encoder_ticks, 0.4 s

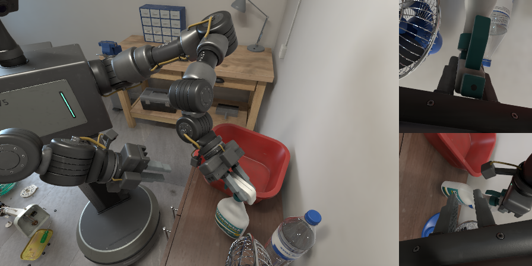R joints 119 -5 -114 93 -13 5 -150, 487 240 351, 10 77 -63, 5 63 78, 25. L joints -53 131 50 119 -57 -42 166, 633 397 336, 83 22 -52, -26 97 0, 24. Torso joints 757. Camera 776 166 767, -61 39 -69, 53 85 1
3400,1986,748,3101,1901,2109,337,25,1448,3539,2612,3400,1401,1569,3934,24,757

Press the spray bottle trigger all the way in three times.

3297,1949,783,3034,2022,1984,277,8,1583,3463,2641,3452,1397,1682,3824,0,757
